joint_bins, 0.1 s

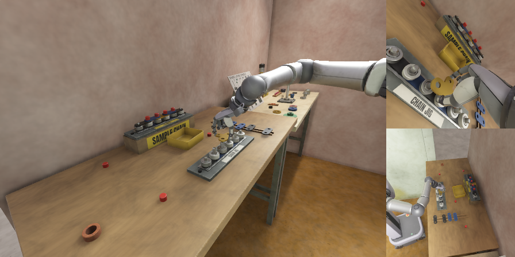R joints 94 45 84 110 -125 -81 85, 533 -98 72, 0 0 -100, 96 -27 0, 31, tips 12 10 105, 12 70 105, 6 38 53, -8 36 47. Torso joints 702. Base. Camera 376 466 340, 41 -83 -38, -91 -42 -6

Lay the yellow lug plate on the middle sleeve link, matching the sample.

128 127 128 127 128 125 133 53 128 128 128 129 127 128 128 128 128 128 128 128 128 128 128 128
